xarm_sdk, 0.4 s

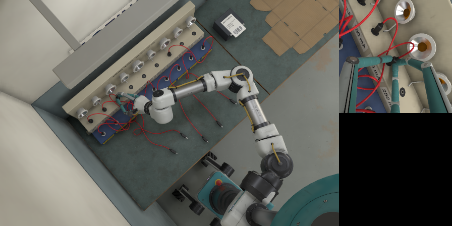R 794 -25 123, 82 21 -52, 42 -85 32, 5, tips 0 -14 195, -2 5 198, -6 3 201. Base. Camera 381 68 1525, 12 -13 -98, -76 -64 0
arm.set_servo_cartesian([793.7, -25.1, 122.7, 149.0, -52.2, 51.6])
arm.set_gripper_position(23)
arm.move_thumb(0.0, -14.0, 195.4)
arm.move_index(-2.0, 5.1, 197.7)
arm.move_middle(-6.3, 2.8, 201.1)
base.move(0.0, 0.0, 0.0)

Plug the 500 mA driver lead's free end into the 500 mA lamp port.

arm.set_servo_cartesian([793.7, -25.4, 123.3, 150.9, -51.5, 50.1])
arm.set_gripper_position(396)
arm.move_thumb(0.0, 24.4, 177.3)
arm.move_index(-49.5, -28.2, 157.8)
arm.move_middle(51.7, -30.1, 155.0)
base.move(0.1, 0.0, 0.0)
